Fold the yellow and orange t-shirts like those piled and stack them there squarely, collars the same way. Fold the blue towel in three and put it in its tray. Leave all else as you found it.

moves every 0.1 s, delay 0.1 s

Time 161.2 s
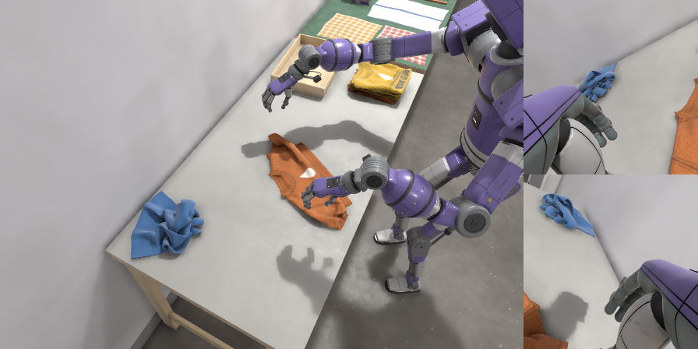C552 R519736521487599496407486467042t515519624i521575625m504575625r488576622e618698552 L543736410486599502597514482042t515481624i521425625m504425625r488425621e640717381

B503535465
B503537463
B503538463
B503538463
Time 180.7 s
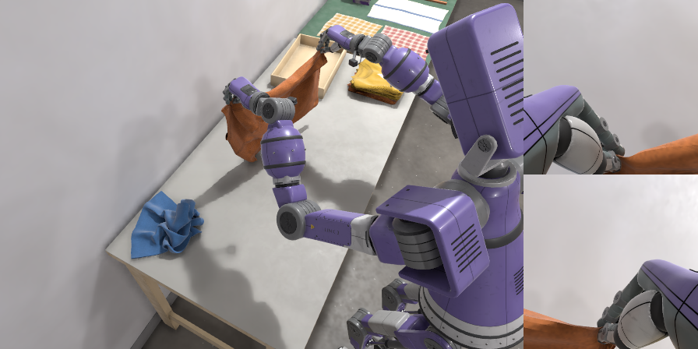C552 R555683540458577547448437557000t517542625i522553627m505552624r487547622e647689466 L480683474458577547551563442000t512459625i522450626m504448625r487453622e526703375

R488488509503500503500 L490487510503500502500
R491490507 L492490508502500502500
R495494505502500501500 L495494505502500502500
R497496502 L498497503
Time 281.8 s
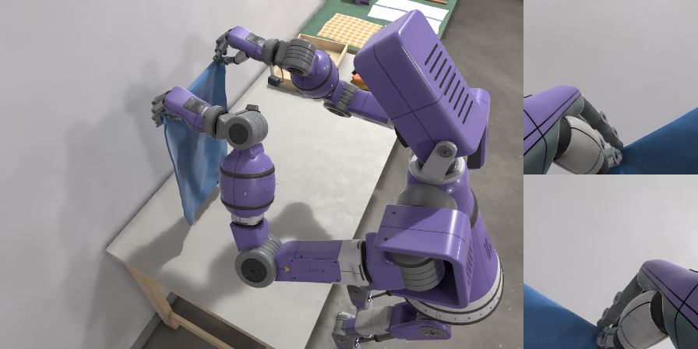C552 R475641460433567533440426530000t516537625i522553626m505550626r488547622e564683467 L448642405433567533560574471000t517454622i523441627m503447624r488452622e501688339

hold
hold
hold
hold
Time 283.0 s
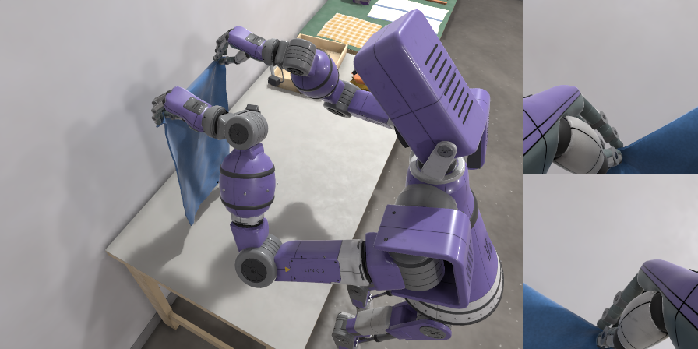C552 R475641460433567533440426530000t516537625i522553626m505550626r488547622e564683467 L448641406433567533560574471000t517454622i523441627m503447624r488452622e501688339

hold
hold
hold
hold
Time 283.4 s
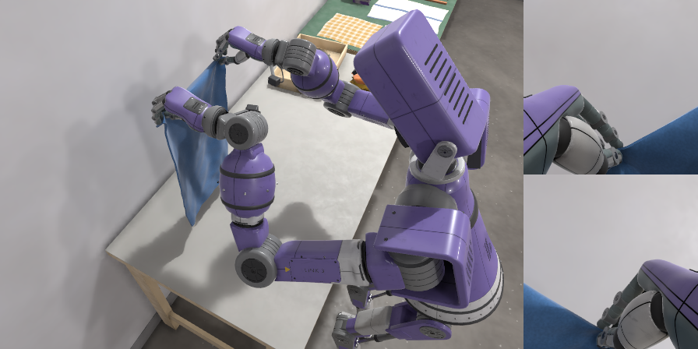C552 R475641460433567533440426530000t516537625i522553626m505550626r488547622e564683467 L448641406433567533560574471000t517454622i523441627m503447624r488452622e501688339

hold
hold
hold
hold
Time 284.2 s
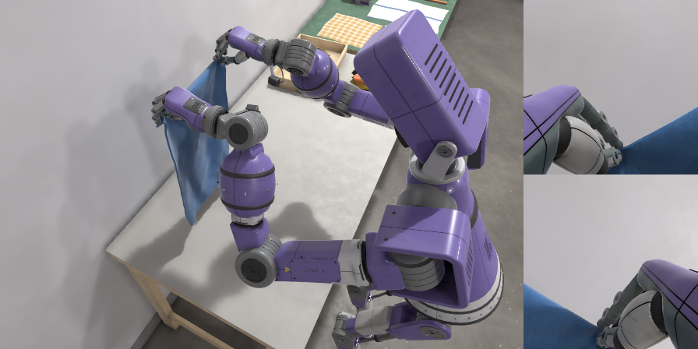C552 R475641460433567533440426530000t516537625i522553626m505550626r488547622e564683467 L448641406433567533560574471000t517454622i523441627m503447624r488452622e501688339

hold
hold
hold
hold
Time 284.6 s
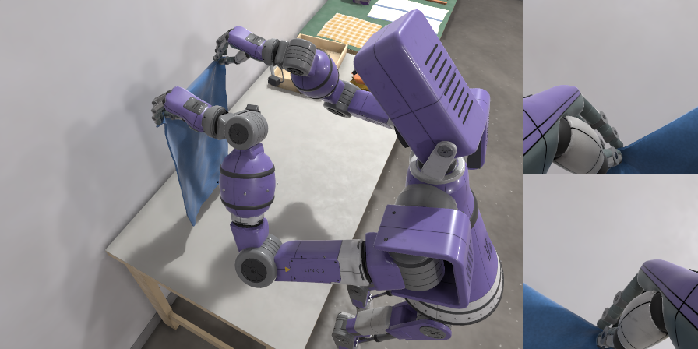C552 R475641460433567533440426530000t516537625i522553626m505550626r488547622e564683467 L448641406433567533560574471000t517454622i523441627m503447624r488452622e501688339

hold
hold
hold
R495501503 L495501502
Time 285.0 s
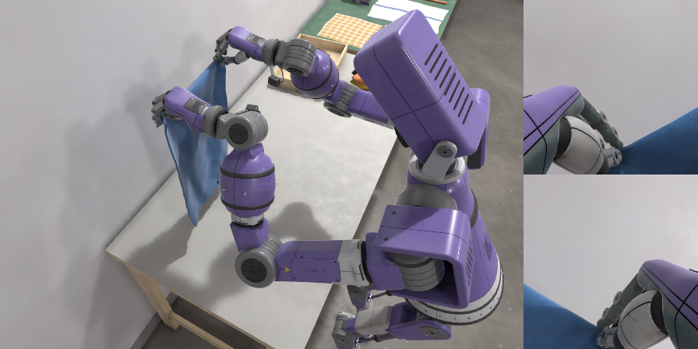C552 R475641460433567533440426530000t516537625i522553626m505550626r488547622e564683467 L448641406433567533560574471000t517454622i523441627m503447624r488452622e501688339

R489503506 L489503505
R482507509500500499500e498497499 L482507508499500500500
R478509511 L478510510499500499500
R477512511 L477512511
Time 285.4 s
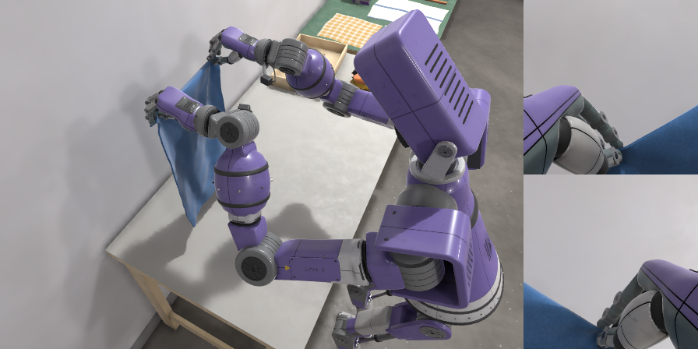C552 R468644464434568533439427530000t516537625i522553626m505550626r488547622e563682466 L441644409434568532561573470000t517454622i523441627m503447624r488452622e501688340

R478515510500500499500 L478514511500500499500
R481517509 L481517509
R485518508 L485518507500500500500
R490520505499500499500 L490520505500500499500
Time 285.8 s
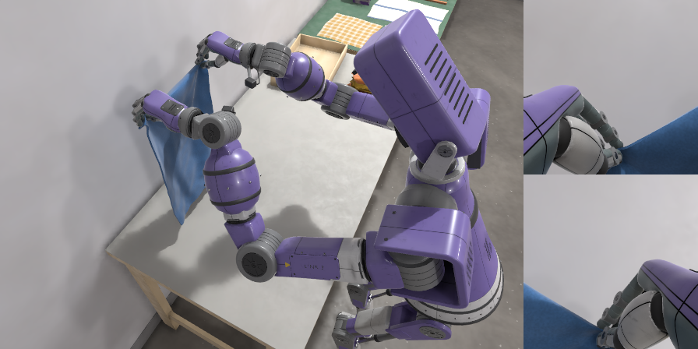C552 R460651468435569532438427530000t516537625i522553626m505550626r488547622e561684464 L433651413435569532562572470000t517454622i523441627m503447624r488452622e502689342

R494521503 L494520503
R499523501500500499500 L499522500499500499500
R503525499500500499500 L503525498
R507523496499500498500 L507523496499500498500e504514489
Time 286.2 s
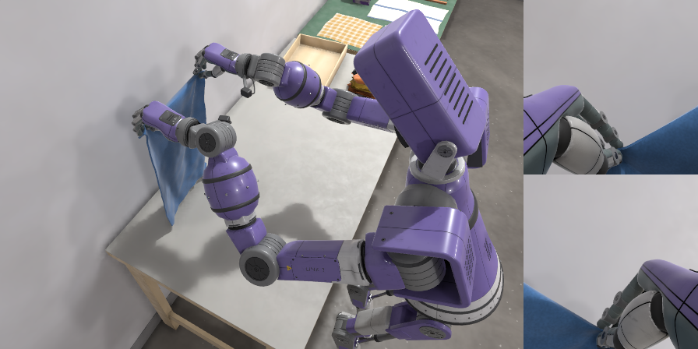C552 R459661468436570532437429531000t516537625i522553626m505550626r488547622e563689464 L432661413436570531563571469000t517454622i523441627m503447624r488452622e504695340

R511520495499500497500e511511505 L511520494499500497500
R516517493499500497500 L516517492499500497500
R520516491498500497500 L519516491498500497500
R521516491498500497500 L519516490498500497500
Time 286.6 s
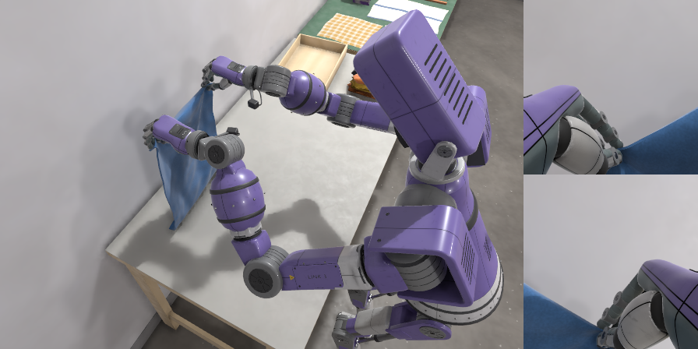C552 R466669465439573530434432533000t516537625i522553626m505550626r488547622e568695466 L439669410439573530566568468000t517454622i523441627m503447624r488452622e506700335

R519516491499500497500 L518516491499500497500
R517517492499500497500 L518517491498500497500
R516517492498500497500 L517517492498500497500
R517517492498500497500 L517517492498500497500
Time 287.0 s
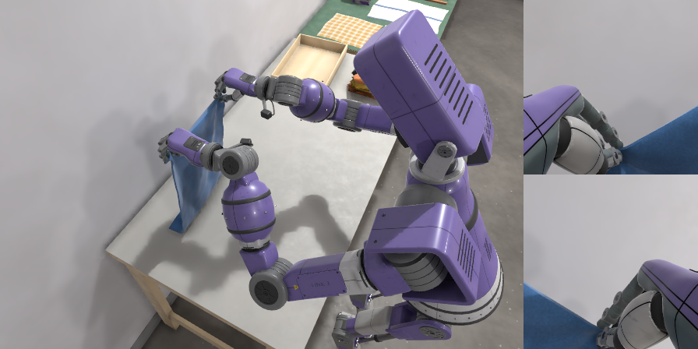C552 R473677461442576528432435534000t516537625i522553626m505550626r488547622e573700466 L447677406442576529568565466000t517454622i523441627m503447624r488452622e509706331

R517518492499500496500 L517518492498500496500
R517518492499500496500 L517518492498500496500
R516518492498500497500e512507503 L516518492498500497500
R517518492498500497500 L516518491499500497500
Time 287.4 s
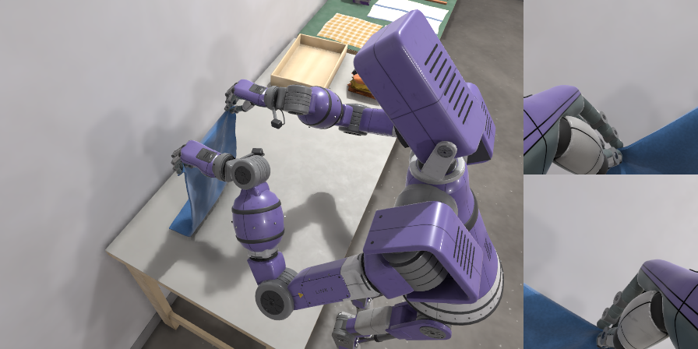C552 R481685457446580527429440535000t516537625i522553626m505550626r488547622e579704467 L454685403446580526571560464000t517455622i523441627m503447624r488452622e513711327

R516516493499500497500 L515517492499500497500
R510510495499500497500 L510510496499500498500
R503504499
hold
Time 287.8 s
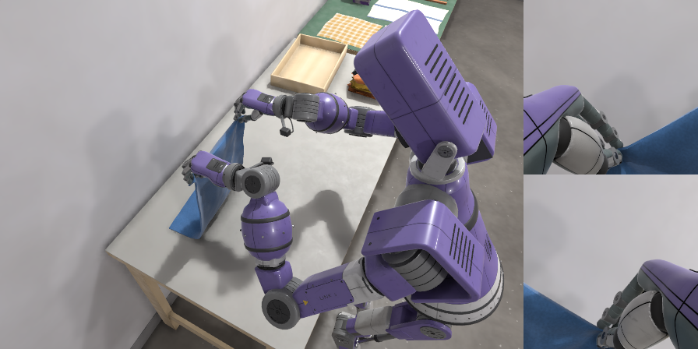C552 R486689455448582525427443536000t516537625i522552626m505550626r488547622e582706467 L459689400448581526573558464000t517455622i523441627m503447624r488452622e516714324

L499500500
R500500500
hold
hold
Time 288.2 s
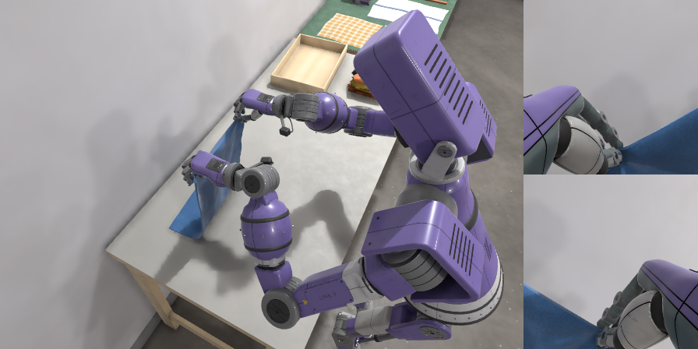C552 R485689455449582525427443536000t516537625i522552626m505550626r488547622e582706467 L458689400448582526573558464000t517455622i523441627m503447624r488452622e516714325

R507508497500500499500 L507508496499500498500
R514515493499500498500 L514516493498500497500
R517518492498500496500 L517518492498500497500
R517517492498500496500 L517517492498500496500e508507489
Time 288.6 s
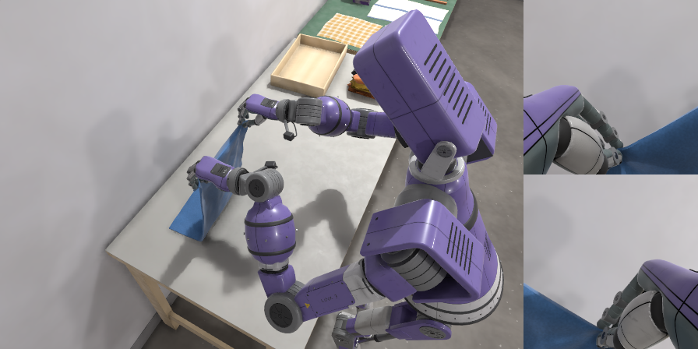C552 R490695453451584524425445537000t516537625i522552626m505550626r488547622e585709467 L463695398451584524575555463000t517455622i523441627m503447624r488452622e519717322

R516518492498500496500 L516518492498500495500e508506489
R516519492498500496500 L516519492498500495500e509507490
R517519492498500495500 L516519492498500496500
R517519492498500495500 L516518492498500496500
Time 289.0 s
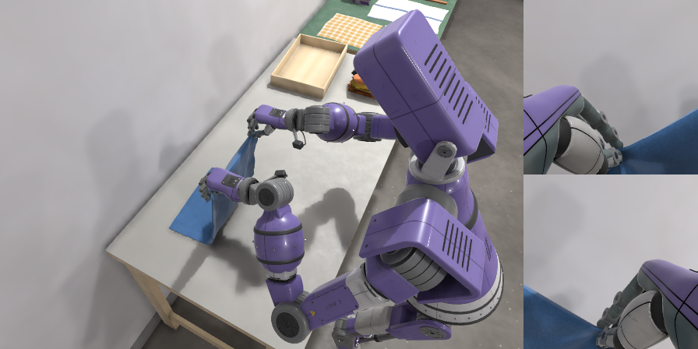C552 R498703449456587521422451539000t516537625i522552626m505550626r488547622e591713466 L470703394456587522578549461000t517455622i523441627m503447624r488452622e523720317

R516518492498500496500 L517518492498500496500
R516518493498500496500 L516518492498500496500
R516518493498500495500 L516518492497500496500
R516519492498500495500 L516519492497500495500
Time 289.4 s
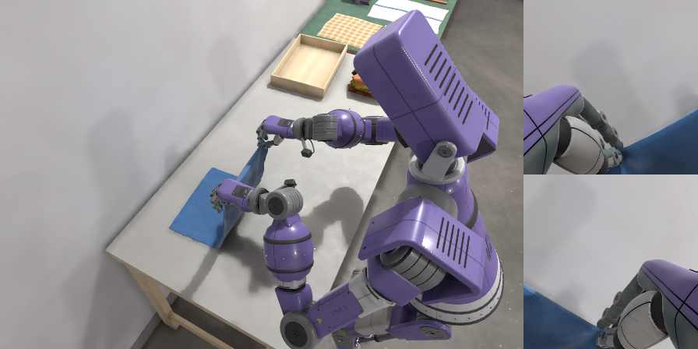C552 R505711445462590519419457540000t516537625i522552626m505550626r488547622e596716465 L478711391462590519581543460000t517455622i523441627m503447624r488452622e528724313

R516518492498500496500e513503500 L516519492498500495500
R516518493498500496500 L516518492498500496500
R516518493498500495500 L516518492498500496500
R517520492498500495500 L516519492497500495500
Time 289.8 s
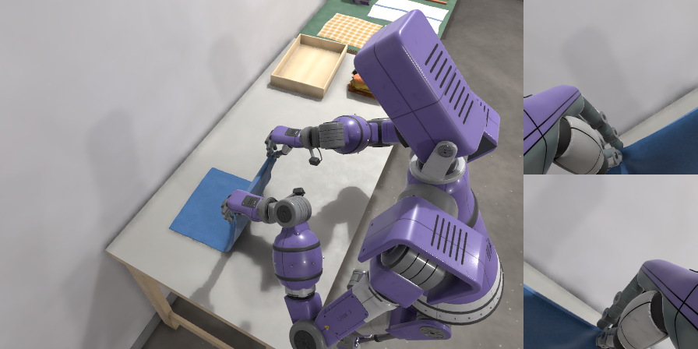C552 R513720441468594515416465542000t516537625i522552626m505550626r488547622e602718465 L486720387468594516584535458000t517455622i523441627m503447624r488452622e534726308

R516519492498500495500 L516518492497500495500
R516518493498500495500 L516518492498500495500
R516518493498500495500 L516519492498500495500
R516518492498500495500 L516518492497500495500e509502490
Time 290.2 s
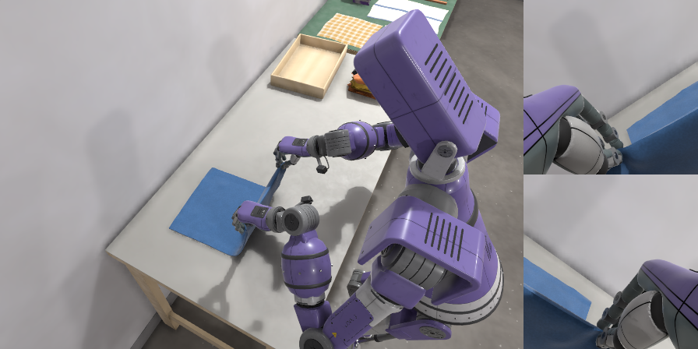C552 R519727438474596513414471542000t516537625i522552626m505550626r488547622e608720464 L492727384474596513586529457000t517455622i523441627m503447624r488452622e539728304

R516518492498500495500 L516518492497500495500e509501490
R516519493497500495500 L515518492497500495500e511502490
R515517493498500495500 L514517493498500496500e511502491
R513515494498500496500 L513515494498500496500e510501492
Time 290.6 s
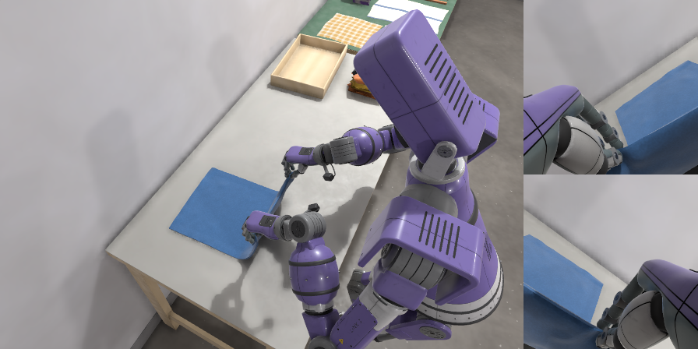C552 R526735435481598509412479543000t516537625i522552626m505550626r488547622e613722462 L499735380481598509587521456000t517455622i523441627m503447624r488452622e544729299

R510511495498500497500 L510511495498500497500e507501495
R506507497499500498500 L507507497499500498500e505500496
R503504499500500498500 L503505498
R501501500
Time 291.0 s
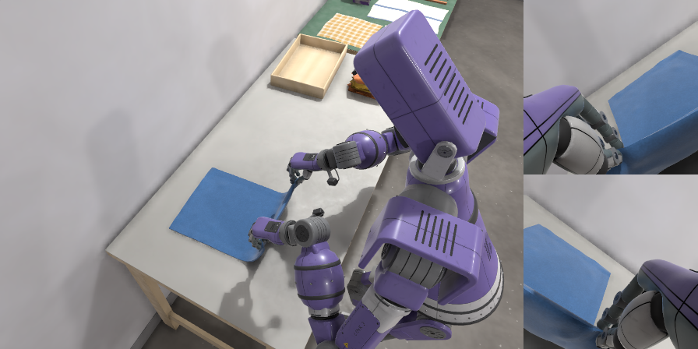C552 R530739433484598508412482544000t516537625i522552626m505550626r488547622e616722462 L503739379484598508588518456000t517455622i523441627m503447624r488452622e546729297

hold
hold
hold
hold
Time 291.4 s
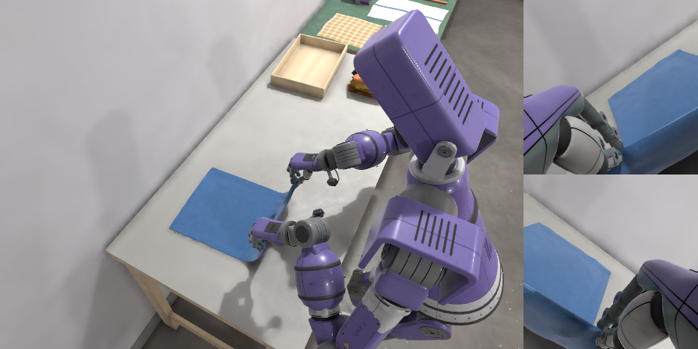C552 R530739433484598508412483544000t516537625i522552626m505550626r488547622e616722462 L503739378484598508588518456000t517455622i523441627m503447624r488452622e546729297

hold
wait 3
R497500501500500499500 L498500501499500499500
R494501503499500498500 L494501503499500498500
R490502505498500497500 L490502504499499497500
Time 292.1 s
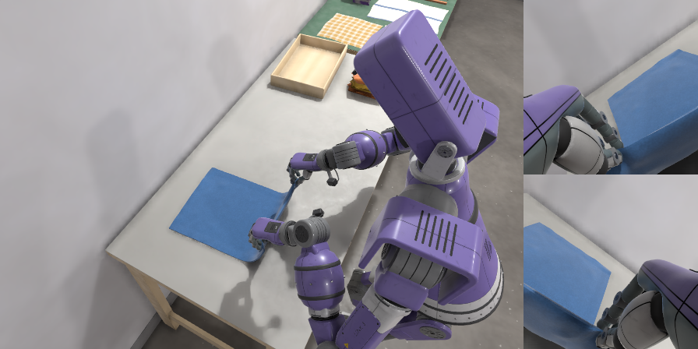C552 R529739433485599508412483544000t516537625i522552626m505550626r488547622e614722462 L502739379485599507588517456000t517455622i523441627m503447624r488452622e545729299

R487503506498500497500 L487503505498499496500
R485504507498500496500 L485504507498500496500
R484506508498500495500e485496502 L483505508498501496500
R484507507498500496500e486496502 L484506507498500495500
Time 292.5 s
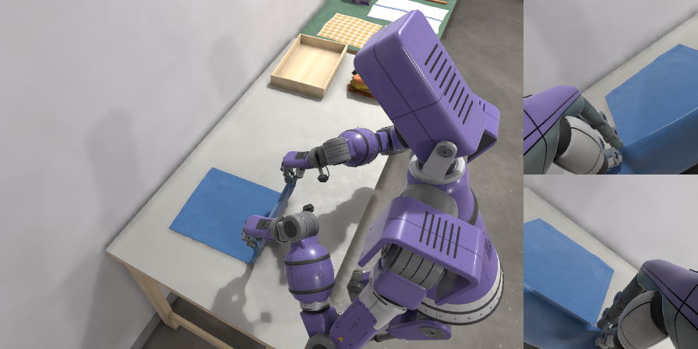C552 R523740436491599504411490544000t516537625i522552626m505550626r488547622e608721462 L496741381491599505589510456000t517455622i523441627m503447624r488452622e540729304

R485507507498500496500 L485507507498500495500
R486509507498500496500 L485509507498500496500
R486509508498500496500 L485510507498500496500
R486511507498500496500 L486511506498500496500
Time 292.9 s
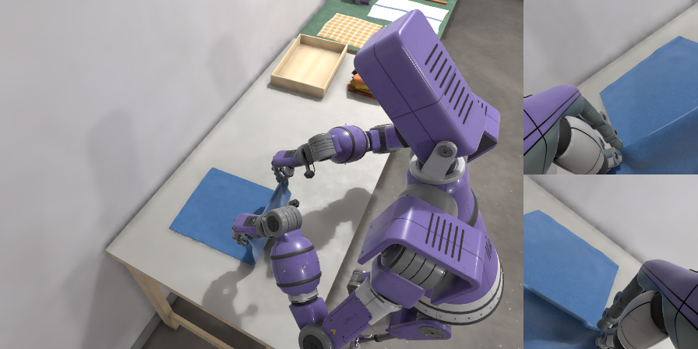C552 R516745439498600501410498545000t516537625i522552626m505550626r488547622e603721462 L489745385499600501590502456000t517455622i523441627m503447624r488452622e536728309

R486512507498500496500 L486512506498500496500
R487513507498500496500 L486513506498500496500
R487513507498500496500 L487513506498500496500
R487513506498500496500 L487513506498500496500
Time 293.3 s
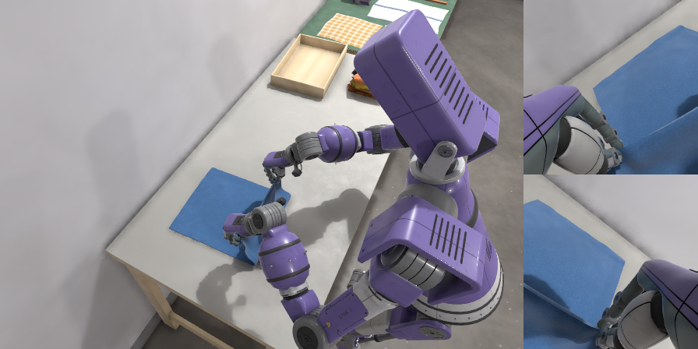C552 R511749442504600498411504544000t516537625i522552626m505550626r488547622e598721460 L484750387504600498589495456000t517455622i523442627m503447624r488452622e533727314

R487513506498500496500 L487513506498500496500
R488513506498500496500 L488513506498500497500
R488513506499500497500 L488513505498500497500
R488513506499500497500 L488513505499500497500
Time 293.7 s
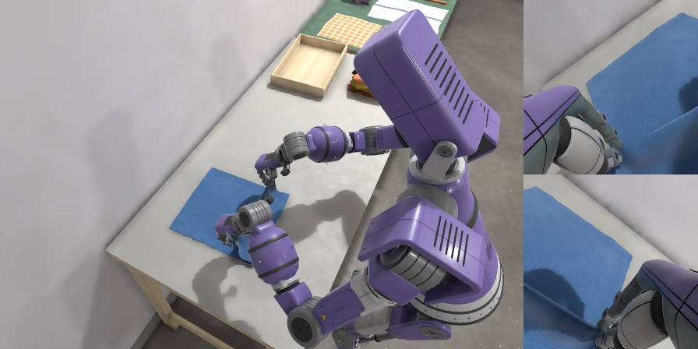C552 R506755444510599495411511544000t516537625i522552626m505550626r488547622e593720459 L479755390510599495589489456000t517455622i523442627m503447624r488452622e530726319

R489514506499500497500 L489513505499500497500
R489514506498500497500 L489514505498500497500
R489514506498500497500 L489515505498500497500
R490513505499500497500 L489514505499500498500
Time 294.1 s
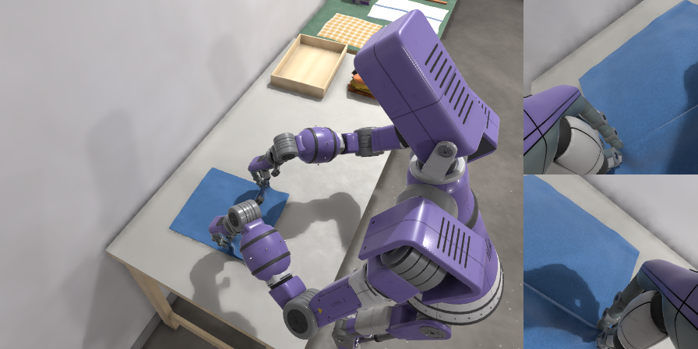C552 R501762447516598492412518544000t516537625i522552626m505550626r488547622e588720457 L474762392516598492588482456000t517455622i523442627m503447624r488452622e528725324

R492512504499500498500 L491512504499500498500
R494509503499500499500 L494508503499500498500
R496506503500500499500 L496506502
R498503502
